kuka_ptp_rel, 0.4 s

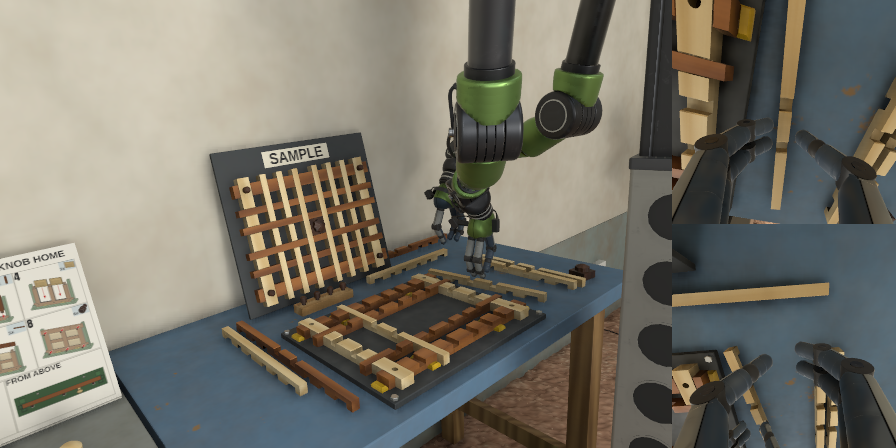R joints 17 7 72 39 -87 75, 480 -271 87, 0 0 -100, -12 -99 0, 24, tips 0 -21 145, 12 20 146, -12 20 147. L joints -54 10 61 33 -41 126, 327 -181 50, 0 0 -100, 3 -100 0, 24, tips 0 21 146, 12 -20 147, -12 -20 147. Torso joints 824. Base. Camera -251 863 494, 70 -67 -25, -70 -70 -8

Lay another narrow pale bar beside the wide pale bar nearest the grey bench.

R: PTP_REL {A1 -0.03, A2 0.07, A3 -0.07, A4 0.00, A5 0.01, A6 0.03}
R: GRIP(24.3)
L: PTP_REL {A1 -0.03, A2 0.87, A3 -3.26, A4 1.58, A5 1.99, A6 -2.04}
L: GRIP(22.4)
L: SET_thumb({thumb_x 0.0, thumb_y -2.3, thumb_z -0.1})
L: SET_index({index_x 0.0, index_y 2.0, index_z 0.0})
L: SET_middle({middle_x 0.0, middle_y 1.9, middle_z 0.8})
